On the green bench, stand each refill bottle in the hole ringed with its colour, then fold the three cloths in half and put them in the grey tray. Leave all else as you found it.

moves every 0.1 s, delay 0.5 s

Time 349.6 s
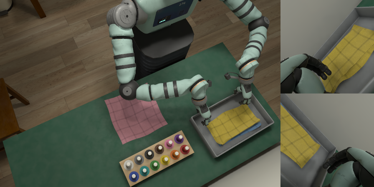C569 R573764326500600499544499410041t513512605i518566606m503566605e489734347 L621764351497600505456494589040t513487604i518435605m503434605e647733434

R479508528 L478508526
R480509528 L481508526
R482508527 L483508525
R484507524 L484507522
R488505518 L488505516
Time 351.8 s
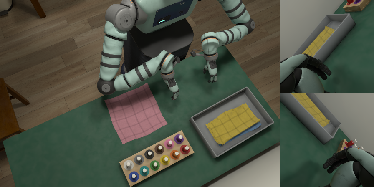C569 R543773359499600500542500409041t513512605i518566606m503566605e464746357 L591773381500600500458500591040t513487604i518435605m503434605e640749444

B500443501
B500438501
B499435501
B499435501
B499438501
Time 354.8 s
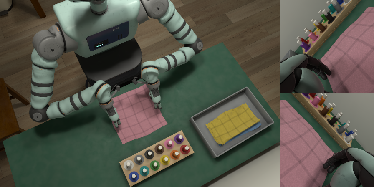C569 R473782326499600500542501409041t513512605i518566606m503566605e392748325 L521782348500600501458499591040t513487604i518435605m503434605e570750413

R500504501 L499504501
Rt500501500 L499504501
Ri499500500
hold
hold
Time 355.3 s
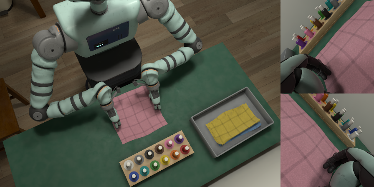C569 R473786326499600500542500409041t513512605i518565606m503566605e391749326 L521786348500600500458500591040t513487604i518435605m503434605e570751415

Rt501505500i500495500m500495500 Lt500495500i500505500m500505500
hold
Ri500495500
Rt501501500i500494500m501500500 Lt500499500i500505500m501500500
Ri500494500 Li500505500
Rt501506499i500496499m501498500 Lt500498500i500501500
Rt501517497i500488497m500495499 Lt501487498i500508498m500504499
Rt502528493i499481495m500491498 Lt502476494i500515496m500508498
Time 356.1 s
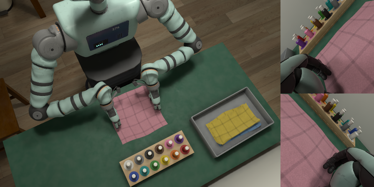C569 R473786326500600500542500409040t512512605i518565606m503565605e391749326 L521786348500600500458500591039t512487605i518436605m503435605e570751415

R499503501t503531491i499481495m500489497 Lt503468491i500521495m500510498
Rt503523492i499487496m500487497 Lt503469491m500509498
Ri500492498m500486498 Lt503477492i499511497m500508499
Rt498485506i501508504m500504502 Lt502487495i499510497m500507499
Rt498489507i501504504 Lt502487495i499511497m500506499
Rt499492505i500503503 Lt502486494i500512496m500506499
Rt500500502i500500502 Lt502485493i500513495m500505499
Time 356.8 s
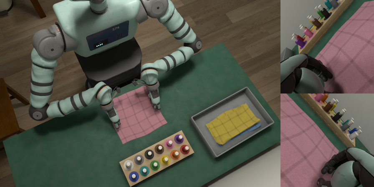C569 R473787325500600499542500409008t514534600i517548602m504563604e391749326 L521787348500600501458499591019t513476603i518448603m504442603e569751415

Rt500502501i500497501m500503501 Lt502484493i500515495m500504500
R500503501i501497501 Li499515495m500504500
R500501501t500504500i501495500 Lt502483492
R500498501t500505500i501500500e501498497 L500503501t502482491i498516494m500504499
R500495503t499489500i500511499m500492500 Lt502481491i499517494
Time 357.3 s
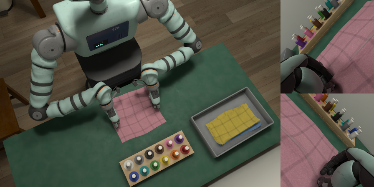C569 R472787326500600500542500409010t513532603i517548605m504561604e391749326 L521787348500600500458500591000t513464600i517451603m504452602e569751415

R499493504t500482500i499519498m500498500 Li499517493
R499494504t500479500i499520500m500505500 Lt501480490m500503499
Ri500513500 Lt501479490i495517493m500503499
Li501518492
Lt503480490
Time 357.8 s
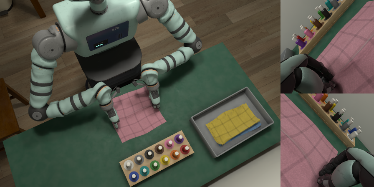C569 R472786326500600500542500409007t513534605i518545606m504563605e391749326 L521787348500600500458500591000t514464601i518452604m504455602e570751415

Lt503479489i501519492m501504499
hold
hold
Li499519491m500504498
Lt501478489
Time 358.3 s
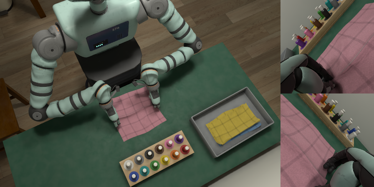C569 R472784327499600500542501409040t513513605i518566605m504566605e391749326 L521786348500600500458500591000t513463602i515453605m503457602e570751415

R503499501 Lm500504498
R505500502
R504502502
R502504501 Lt501478488m500504498
R500505500
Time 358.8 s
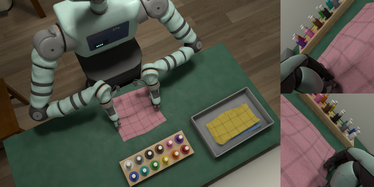C569 R472784327499600500542501409042t513512605i518567605m504567605e391749326 L521786348500600500458500591000t515463602i518454605m504458602e570751415

R499504500
R499502500
hold
Rt500505499i500497500m500498500
Rt500507499i500495500m500495500
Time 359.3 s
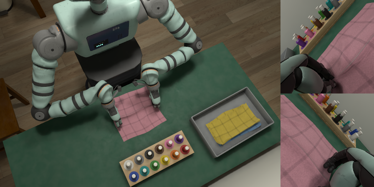C569 R474786327499600500542501409042t513512605i518567605m504567605e393750326 L521786348500600500458500591000t515463602i518453605m504459602e570751415

hold
Rt500505500i500495500
Rt500504500i500495500m499500500
Rt500504500
Ri500495500m500501500
Rt500504500i500499500
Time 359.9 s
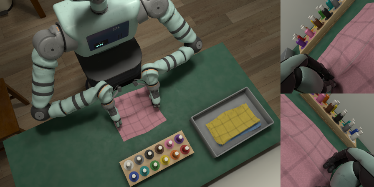C569 R474786327499600500542500409038t513514604i518565605m504566605e393750326 L521786348500600500458500591000t515463602i518453605m504459602e570751415

Rt500505500 Li498520491
hold
Rt500505500
hold
Rt500501499 Lt501477488
Rt501516496i499489498m500495499
Rt503531488i499479494m500489497
R499502501t505539481i499472490m500486496 Lm500502499
Rt504528485i499476491m500488497 Lm500502500
Rt502518490m500491498 Li497520490
Rt503518490i499482493m500494499
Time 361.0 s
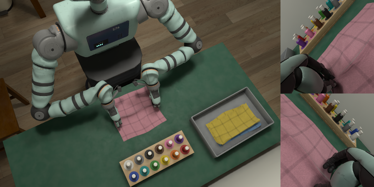C569 R474786327499600500542500409035t513518605i518565606m504566605e393750326 L521786348500600500458500591000t516463603i518453606m504461601e570751415

Rt504519489i501480492m500494499 Lt501477487i497521490
Rt504520488i502479491m501493498
Rt505521487i504478491m501493498 Lm500501499
Rm501492497 Lt501476487
Rt505522486i502477490
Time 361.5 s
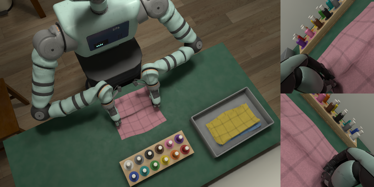C569 R474787327499600500542500409000t513542598i516552603m503552602e393750326 L521786348500600500458500591000t516463603i519453606m504462601e570751415

Ri502476489m500491496
R500499500t505523485m501491497 L498503501
R500496501 L498500501
R500492501t504523484i500475488m501493497 L498496501e501497497
R500489500 L499492501
R500488500t503524484 L499489501
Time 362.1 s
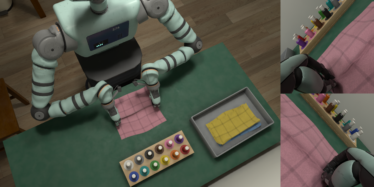C569 R474787327499600500542500409000t513542599i515552604m503551603e393750326 L521786348500600500458500591000t516463603i518453606m504463601e570751415

R500489501500499500500 L500489501i497522489
R501487500m500492497 L500487500500499500500
R502483498e504495492 L501484499
R503481496500499500500i499474487 L502482499500499500500
R504480496t504524483 L503481499
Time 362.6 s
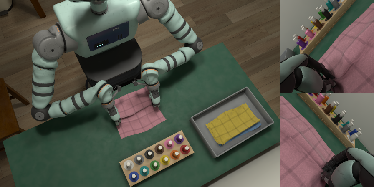C569 R474784327499600500542501409000t515543599i517551605m504549603e393750326 L521785348500600501458499591000t516461603i519453606m504463600e570750415

R504481496 L503480498500499500500
R505481495500499500500m501493496 L504481498
R507481495t503525483i498474487 L505481497500499500500e504492492
R508481494499499499500 L507481496e505490491
R509481493 L508481495500499499500e506490492
